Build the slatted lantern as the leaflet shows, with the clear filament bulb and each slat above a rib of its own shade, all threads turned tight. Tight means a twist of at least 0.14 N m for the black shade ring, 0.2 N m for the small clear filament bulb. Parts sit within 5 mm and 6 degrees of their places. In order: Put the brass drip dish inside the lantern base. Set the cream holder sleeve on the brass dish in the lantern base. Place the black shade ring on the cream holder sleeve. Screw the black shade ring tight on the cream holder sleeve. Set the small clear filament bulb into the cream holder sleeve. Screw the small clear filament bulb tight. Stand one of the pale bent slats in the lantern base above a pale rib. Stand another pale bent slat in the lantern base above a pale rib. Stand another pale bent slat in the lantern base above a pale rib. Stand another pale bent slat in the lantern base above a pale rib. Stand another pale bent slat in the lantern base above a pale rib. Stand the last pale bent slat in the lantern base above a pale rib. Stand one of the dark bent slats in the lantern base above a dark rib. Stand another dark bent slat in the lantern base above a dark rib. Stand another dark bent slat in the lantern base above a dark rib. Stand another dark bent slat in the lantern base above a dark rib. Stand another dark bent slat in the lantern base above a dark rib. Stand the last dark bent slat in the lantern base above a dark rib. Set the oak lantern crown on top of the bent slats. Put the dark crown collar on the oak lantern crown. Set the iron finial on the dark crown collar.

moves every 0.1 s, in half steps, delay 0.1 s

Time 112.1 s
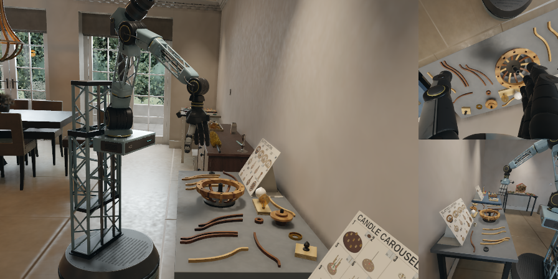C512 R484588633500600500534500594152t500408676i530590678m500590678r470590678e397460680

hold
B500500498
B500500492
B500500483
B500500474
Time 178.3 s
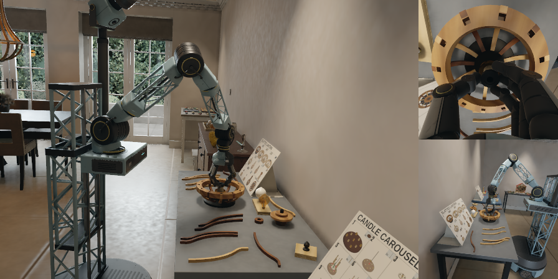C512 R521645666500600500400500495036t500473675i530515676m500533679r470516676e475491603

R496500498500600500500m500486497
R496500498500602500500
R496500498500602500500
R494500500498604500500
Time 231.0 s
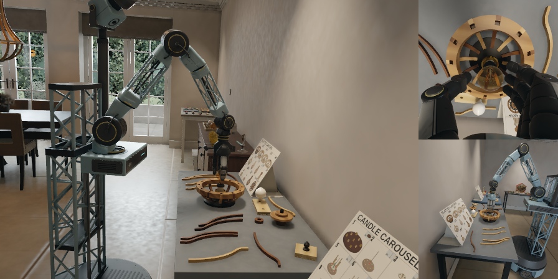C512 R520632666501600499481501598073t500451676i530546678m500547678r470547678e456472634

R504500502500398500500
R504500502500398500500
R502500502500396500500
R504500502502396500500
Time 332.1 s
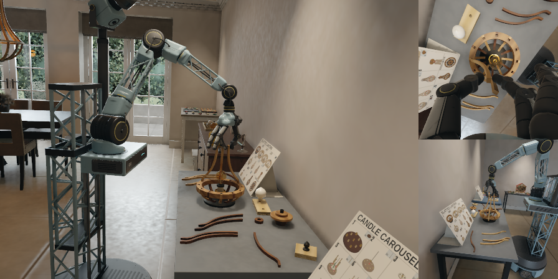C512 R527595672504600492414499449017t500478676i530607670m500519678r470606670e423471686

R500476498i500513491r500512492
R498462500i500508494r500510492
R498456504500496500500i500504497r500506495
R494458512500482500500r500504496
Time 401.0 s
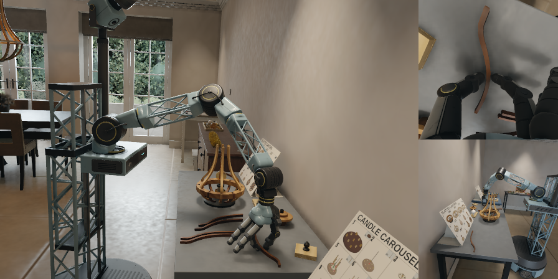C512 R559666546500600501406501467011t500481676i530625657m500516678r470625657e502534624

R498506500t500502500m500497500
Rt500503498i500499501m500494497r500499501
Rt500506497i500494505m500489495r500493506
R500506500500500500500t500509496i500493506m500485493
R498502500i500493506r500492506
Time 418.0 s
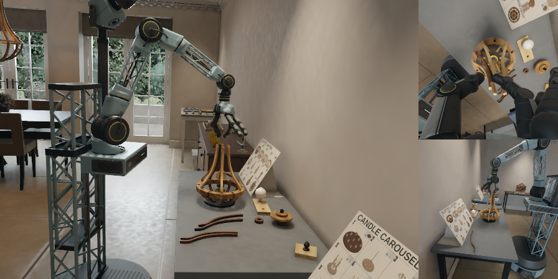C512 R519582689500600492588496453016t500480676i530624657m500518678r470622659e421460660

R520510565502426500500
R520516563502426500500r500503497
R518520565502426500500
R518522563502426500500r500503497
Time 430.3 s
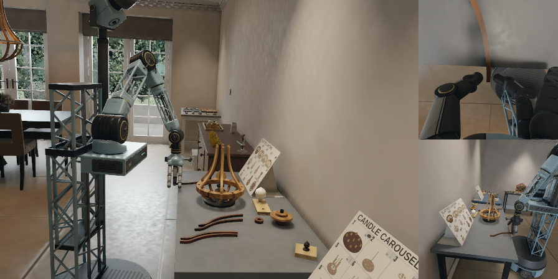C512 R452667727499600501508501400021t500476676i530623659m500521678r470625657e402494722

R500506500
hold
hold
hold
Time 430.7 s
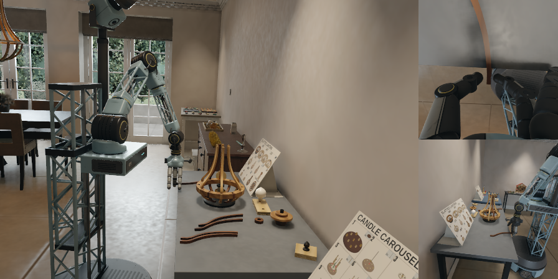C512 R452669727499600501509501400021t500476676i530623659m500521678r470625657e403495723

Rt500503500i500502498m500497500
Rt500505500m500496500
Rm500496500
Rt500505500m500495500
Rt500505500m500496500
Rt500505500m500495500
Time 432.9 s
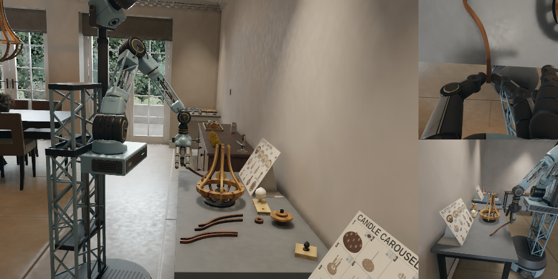C512 R464634728499600501508501400006t500485676i530614666m500514678r470613666e390478708

R586430509e524498493
R592438507e534504501
R588440503500504500500i500499500e534504501
R578432496500508500500e528498493
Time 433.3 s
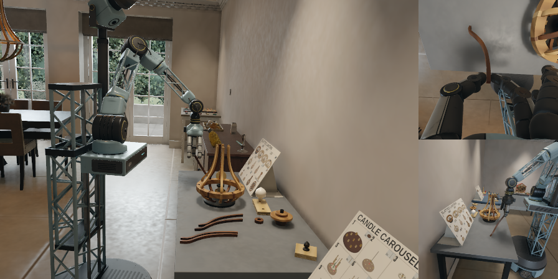C512 R481619730499600501509501400006t500485676i530614665m500514678r470613666e394477706

R571418480500514500500e522490485
R571410464502520500500e521486477
R570410450502524502500e523484475
R568414436500526502500
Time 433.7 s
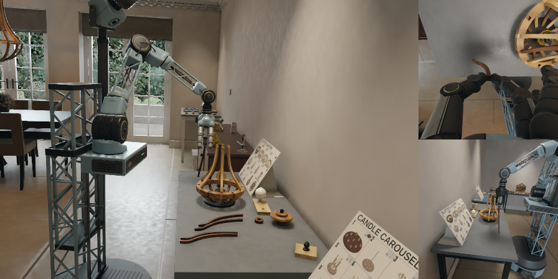C512 R495605727499600501501501400006t500485676i530613666m500514678r470613666e399476703

R568420426500528502500
R568430418500530502500
R567442408500532502500
R565456402500532502500
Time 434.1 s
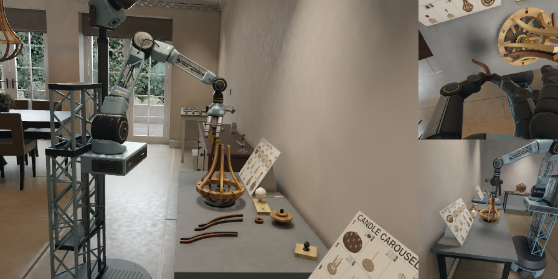C512 R511585711498600502478501402006t500485676i530613666m500514678r470613666e406473698

R561476396500530502500e550508490
R555496396500528500500
R539514413500522500500
R520522437500516500500
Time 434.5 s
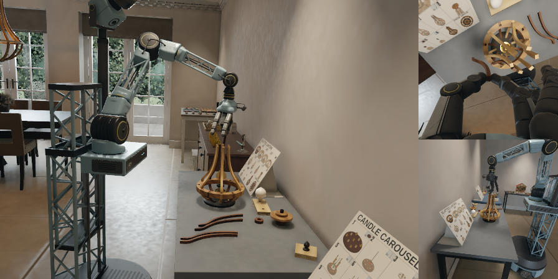C512 R524579690497600503457501410006t500485676i530613666m500514678r470613666e417474695

R507524464
R499518482498504500500
R498510492
R498504496
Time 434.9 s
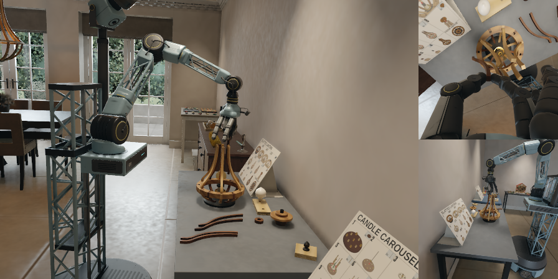C512 R527584680496600503451501413006t500485676i530613666m500514678r470613666e422475694

hold
hold
R500500498
hold
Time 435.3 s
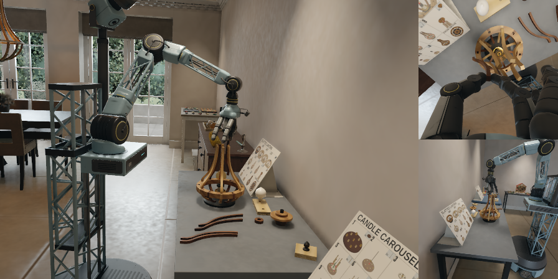C512 R527584680497600503450501413006t500485676i530613666m500514678r470613666e422475694

hold
R498500498498500498500t500506498m500491497
R494502496496500494500t500510496i500496503m500484494r500496502
R490506494492500490500t500513495i500493504m500480492r500492505
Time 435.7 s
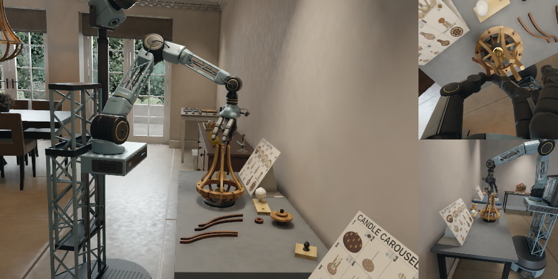C512 R527585680497600502450500413005t500485676i530613666m500513678r470613666e421475694

R486508492490500486500i500492505r500492505
R486508490490500484500i500492505r500492505
R486508490490498486500i500493504r500492505
R490508490i500492504r500492504
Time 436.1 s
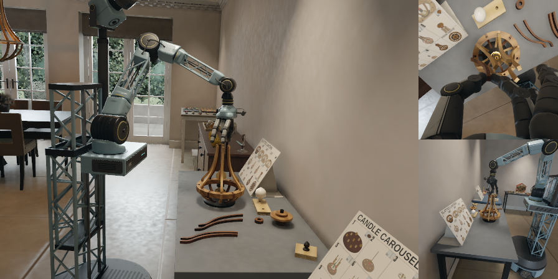C512 R524586678506600496450500413003t500486676i530605671m500512678r470604671e414474696

R494510492496500498500i500492504
R498508492
R498504494r500497501
hold
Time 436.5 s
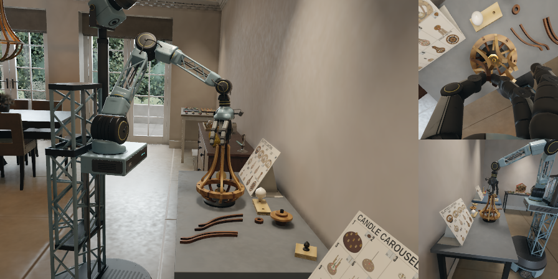C512 R523588676509599493451498413003t500486676i530596676m500513678r470597675e411474697

hold
hold
hold
R500500500502500502500
hold
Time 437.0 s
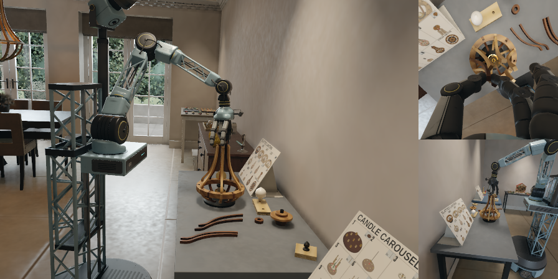C512 R523588676509599493451498413003t500486676i530595676m500513678r470594676e411474697

hold
hold
hold
hold
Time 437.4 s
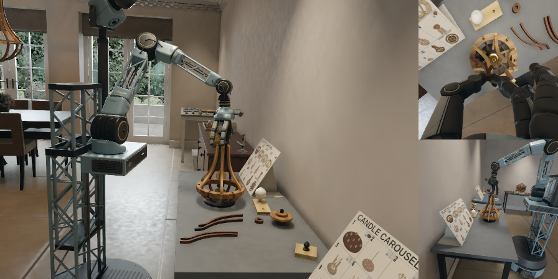C512 R523588676508599494451498413003t500486676i530595676m500513678r470594676e412474697

R500502500
R500504500
R500508500
R500510498
R500510498
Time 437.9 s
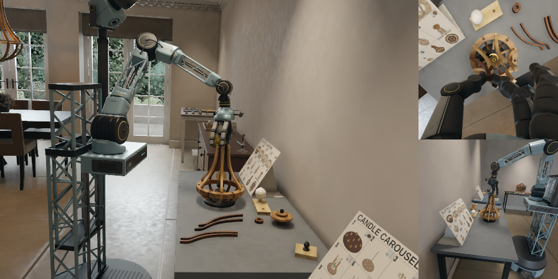C512 R523589676508599494451498413003t500486676i530595676m500513678r470594676e412474697

R500508500
R500506500
hold
R500500500500502500500
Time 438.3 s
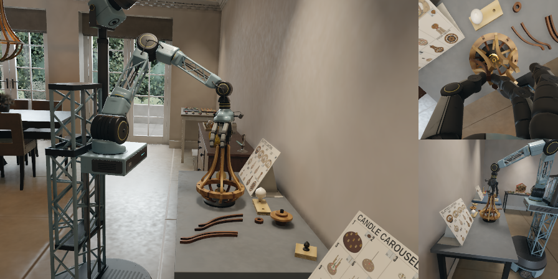C512 R523591676508599494451498413003t500486676i530595676m500513678r470594676e413475698

hold
hold
R500506498
R500512498
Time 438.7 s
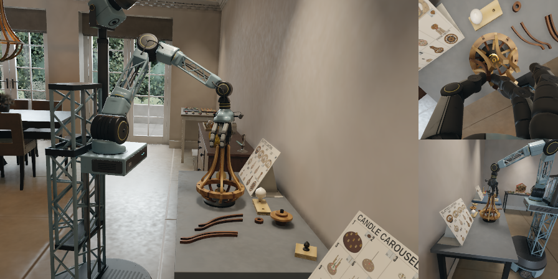C512 R523591676508599493450498413003t500486676i530595676m500513678r470594676e413475698

R500514500
R500512500e504508510
R500508498
hold
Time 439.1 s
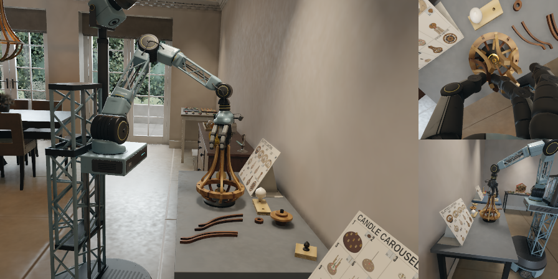C512 R523594676508599493450498413003t500486676i530595676m500513678r470594676e414476699

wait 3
R500500500t500508496m500486494
Rt500502499m500496499
Rt500499500m500501500
hold
Rt500499500m500501500
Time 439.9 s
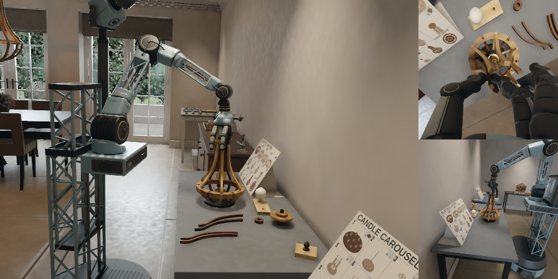C512 R523594676508599493450498413006t500485676i530595676m500514679r470594676e414477699

hold
Rt500497500m500503500
Rt500498499i500504498m500501499r500504498
R500488500t500496500m500503500
R500474500i500515492m500502500r500515492
R502460498500498500500i500520488r500517490
R504456492500496500500t500499500i500519488r500516490
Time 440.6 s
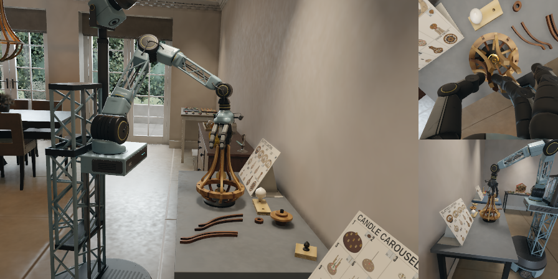C512 R523592676508599493450498413013t500481676i530600673m500517678r470600673e413476699

R515454470500488502500i500514489r500513491
R526460445502478502500i500509493r500510493
R534486419502470504500i500506495r500508494
R529512403502464504500r500506495
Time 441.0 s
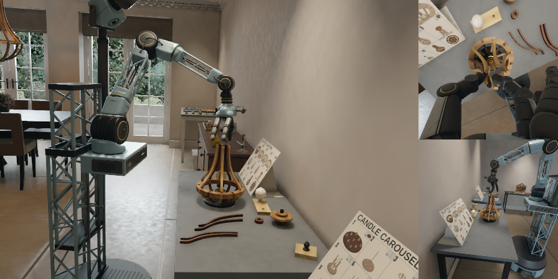C512 R526583670508600494458498409015t500480676i530621660m500518678r470619662e414472692

R523538403502462504500i500501499
R513556408502462502500e559498454
R505570414502462502500e559504460
R498582420500462502500
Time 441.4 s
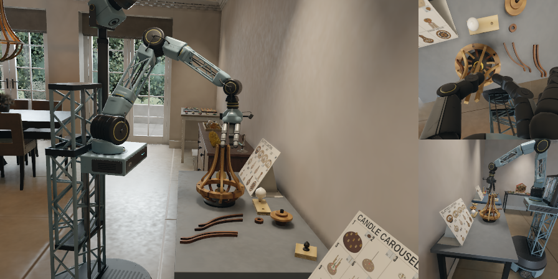C512 R531589650506600498484499401015t500480676i530624657m500518678r470624657e427469681

R492590422500462504500
R488598426500462504500
R484604430500462502500
R482608437500462502500e573530464
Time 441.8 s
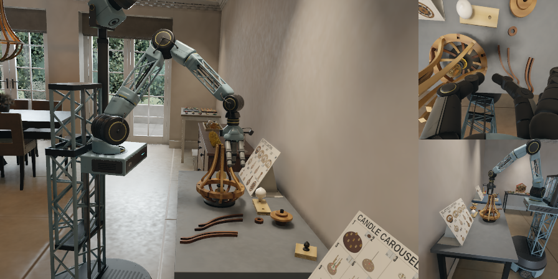C512 R530608634504600500512500401015t500480676i530624657m500518678r470625657e441472672

R478610441500464502500
R476614445498466502500
R474612449498468502500
R475608457500472502500
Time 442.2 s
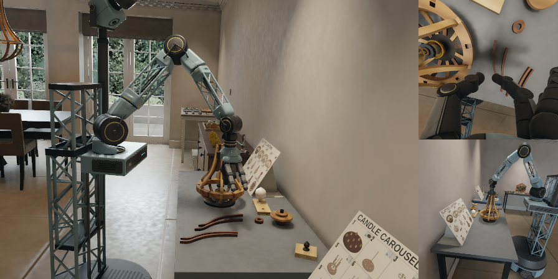C512 R527629623502600501535501406015t500480676i530624657m500518678r470625657e457479663

R479600465500476502500e565544458
R483576475500484502500
R490550486500490500500
R494528494
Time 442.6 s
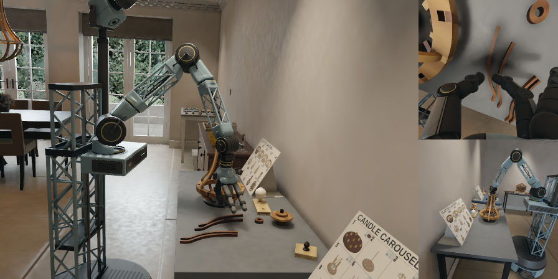C512 R522653614499600501554501416015t500480676i530624657m500518678r470625657e471489655

R498516498
R500506500
R500502500
hold
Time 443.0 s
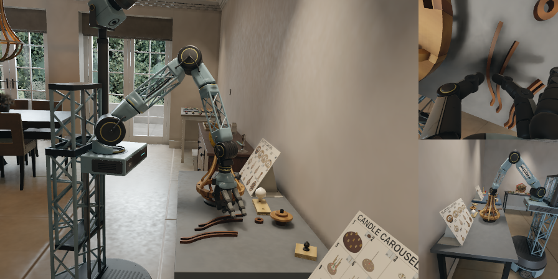C512 R521657613500600501556501417015t500480676i530624657m500518678r470625657e474491652

hold
R500512500
R500522500
R500534500
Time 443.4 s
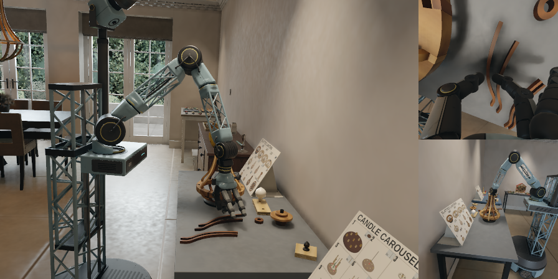C512 R521658613500600501555501417015t500480676i530624657m500518678r470625657e474491652

R500536500
R500530500
R500520500
R500510500
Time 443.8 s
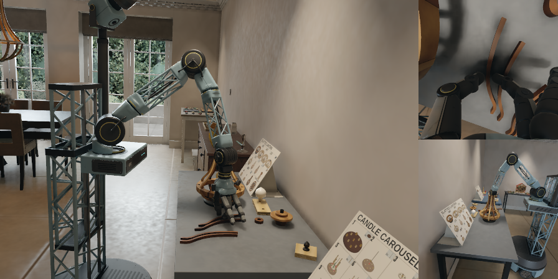C512 R521665613500600501555501417015t500480676i530624657m500518678r470625657e478495650

hold
hold
hold
R500502500t500503500m500496500
Rt500505500m500495500
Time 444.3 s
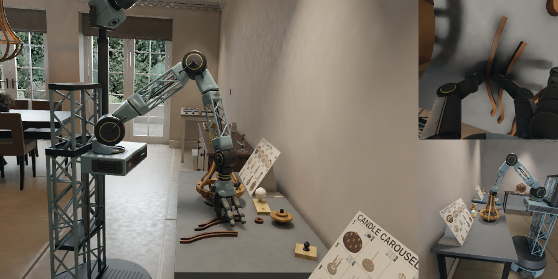C512 R521666613500600501555501417015t500480676i530624657m500518678r470625657e479496649

R500502500m500495500
R500504500t500505500m500494500
Rt500501500m500499500
Rt500503498i500499501m500494497r500498502
Rt500507497i500493506m500489495r500493506
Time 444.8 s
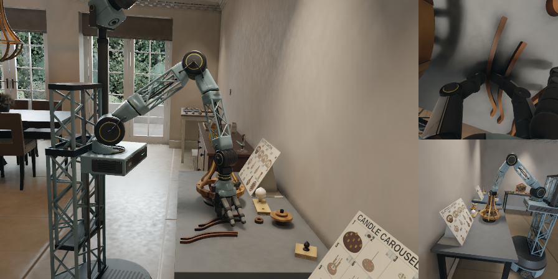C512 R521666613500600501555501417007t500484676i530624657m500514679r470625657e479496649

Rt500509496m500485493
R500502500498500500500i500492506m500486494r500492506
R500494498i500492506r500492506
R500482498500498500500i500492506r500492506
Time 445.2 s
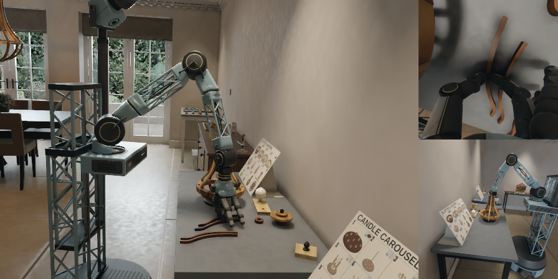C512 R521666613500600501555501417005t500484675i530616664m500512677r470616664e479496649

R498472494500494500500i500492505r500492505
R496468488500486500500i500492505r500492505
R491468476500470500500i500492505m500487495r500492505
R485470460500452500500i500492505r500492505e483470461
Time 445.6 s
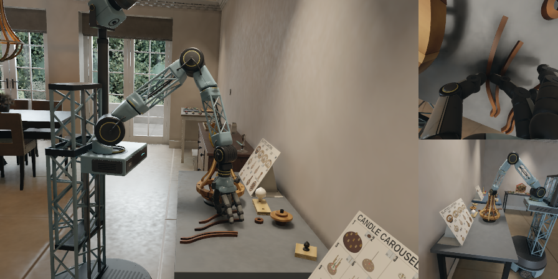C512 R521661611500600501562501421005t500484675i530607670m500512677r470607670e476493649

R478476445500438500500i500492504r500492504e484472440
R476482439500430500500e486474424
R476488435500428500500r500496502e485478418
R476490435500428500500i500496501r500496502e485480418
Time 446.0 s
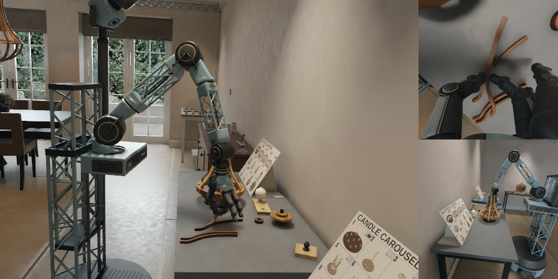C512 R516656600500600501590500457005t500484675i530598675m500512678r470598675e473487637

R476494437500426500500e484486420
R476494439500426500500
R476496441500426500500
R478496441500428500500
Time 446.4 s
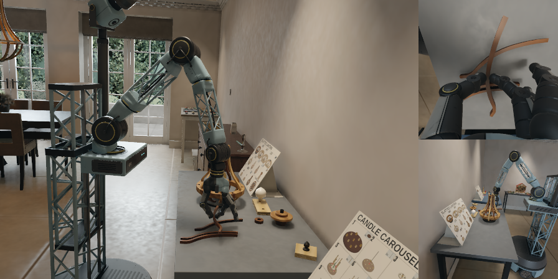C512 R512655588500600500600500503005t500484675i530594676m500512678r470595676e469483620

R478498441500428500500
R478500441500426500500
R476500441500426500500
R478502441500426500500
